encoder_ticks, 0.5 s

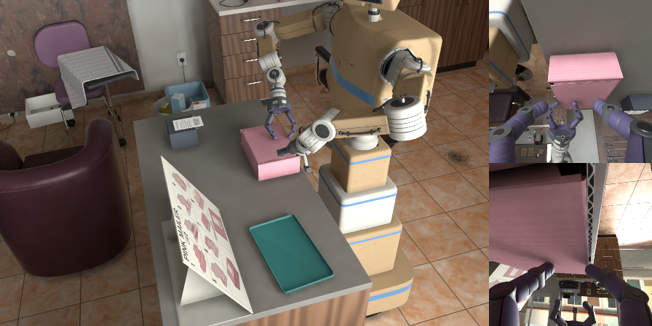R joints 72 33 -96 115 -28 -15 -17, 343 18 969, 15 77 -63, -98 17 -2, 38, tips 0 -28 146, 0 26 146. L joints 107 60 -121 111 -34 30 -31, 365 203 1028, -1 -71 -70, 100 -1 0, 56, tips 0 37 146, 0 -36 146. Torso joints 567. Base. Camera 779 1359 1924, -17 -78 -61, -97 25 -5
2866,2418,952,3357,1732,1876,1858,38,0,-28,146,0,26,146,3263,2732,670,3306,1664,2386,1694,56,0,37,146,0,-36,146,567,0,0,2048

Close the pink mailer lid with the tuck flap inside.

2878,2385,972,3346,1665,1860,2038,42,0,-29,146,0,30,147,3263,2732,670,3306,1664,2386,1695,56,0,37,146,0,-36,146,567,0,0,2048
